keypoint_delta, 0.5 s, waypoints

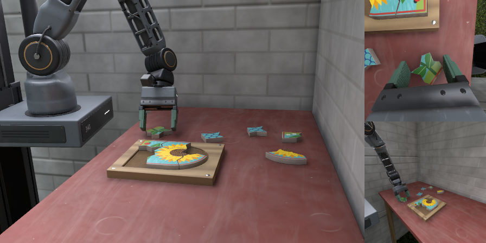R -75 286 921, -5 85 -53, -100 0 9, 74. Camera 1176, -1 29 96, 100 3 0

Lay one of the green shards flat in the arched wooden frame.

R498483493493500503513500497
